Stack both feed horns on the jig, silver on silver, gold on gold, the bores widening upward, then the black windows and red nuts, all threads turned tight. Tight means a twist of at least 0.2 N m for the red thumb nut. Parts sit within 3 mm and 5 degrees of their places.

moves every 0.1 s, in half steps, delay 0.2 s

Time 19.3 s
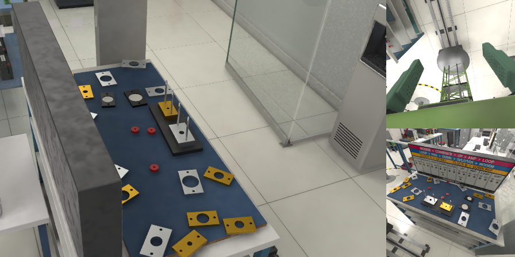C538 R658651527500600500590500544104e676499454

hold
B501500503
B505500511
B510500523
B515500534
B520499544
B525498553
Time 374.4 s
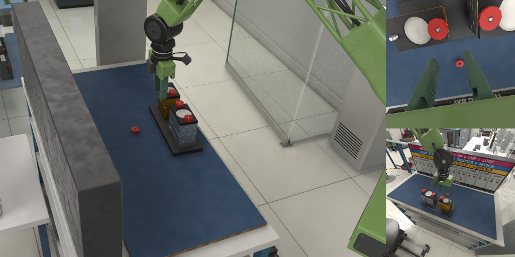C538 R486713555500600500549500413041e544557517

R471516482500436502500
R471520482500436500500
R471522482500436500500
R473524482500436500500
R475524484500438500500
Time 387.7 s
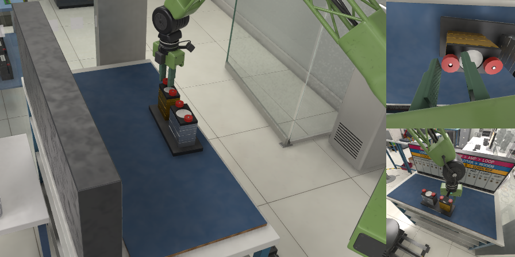C538 R491715577500600500572500431034e548563530

R500500500500420500500
R500500500500420500500
R500500500500420500500
R500500500500420500500
R500500500500420500500
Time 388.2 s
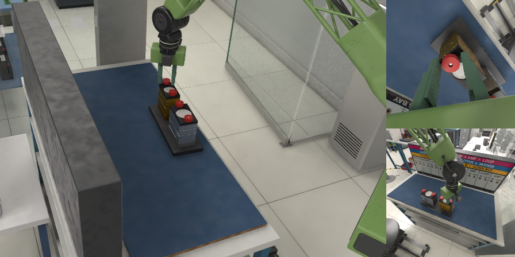C538 R491715577500600500600500500034e548563530

R500500500500420500500
R500500500500422500500
R500500500500422500500
R500500500500420500500
R500500500500420500500
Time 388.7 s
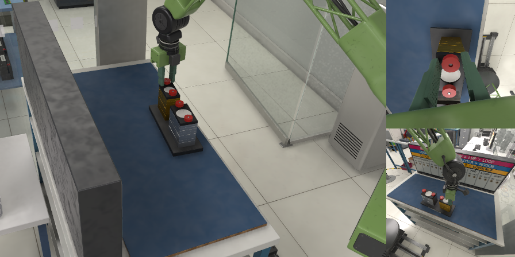C538 R491715577500600500573500569034e548563530

R500500500500420500500
R500500500500420500500
R500500500500420500500
R500500500502420500500
R500500500502420500500
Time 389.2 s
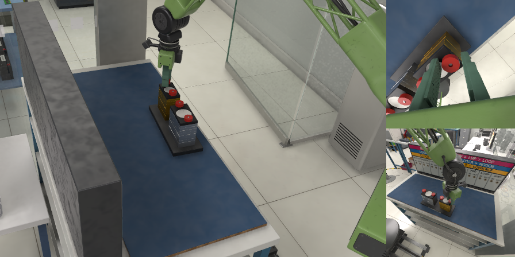C538 R491715577500600500505500600034e548563530

R500500500500420500500
R500500500500420500500
R500500500500422500500
R500500498500422500500
R500500500500420500500
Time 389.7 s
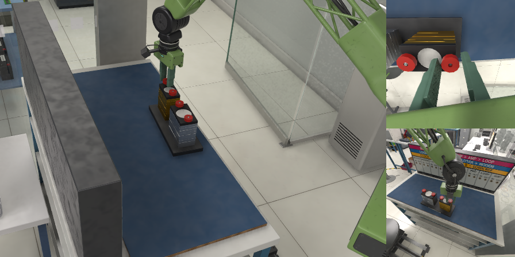C538 R491715577500600500435500576034e548563530

R500500500500420500500
R500500500500420500500
R500500500500420500500
R500500500500420500500
R500500500500420500500
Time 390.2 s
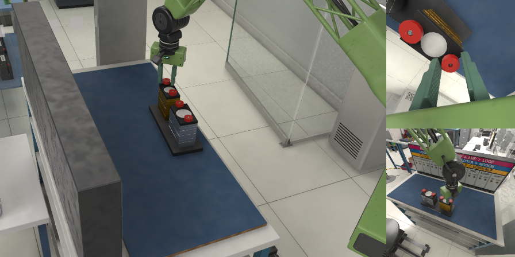C538 R491715577500600500401500511034e548563530

R500500500502420500500
R500500500502426500500
R500500500500454500500
hold
hold
